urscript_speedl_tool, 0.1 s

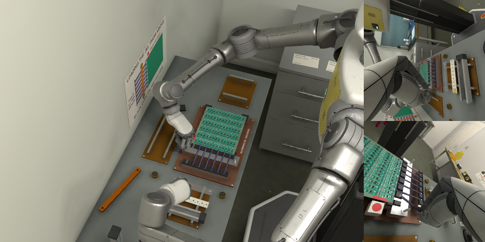R 21 1382 1020, -12 97 -19, 73 -5 -68, 0, tips 17 40 134, 17 60 136, 6 47 77, -11 44 69. L -14 1255 744, -28 76 58, -90 0 -43, 2, tips 16 -37 134, 17 -65 135, 7 -47 80, -11 -43 71. Base. Camera 1465, 1 77 64, 100 -1 0

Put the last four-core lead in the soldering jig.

speedl(in_tool([0.021, 0.081, 0.016, -0.16, 0.09, -0.72]), a=5) # right
rq_move(255) # right
set_thumb([0.000, 0.000, 0.000]) # right
set_index([0.000, 0.000, 0.000]) # right
set_middle([0.000, 0.000, 0.000]) # right
set_ring([0.000, 0.000, 0.000]) # right
speedl(in_tool([0.000, 0.000, 0.000, 0.00, 0.00, 0.00]), a=5) # left
rq_move(248) # left
set_thumb([0.000, 0.000, 0.000]) # left
set_index([0.000, 0.000, 0.000]) # left
set_middle([0.000, 0.000, 0.000]) # left
set_ring([0.000, 0.000, 0.000]) # left
set_base([0.000, 0.000, 0.00])
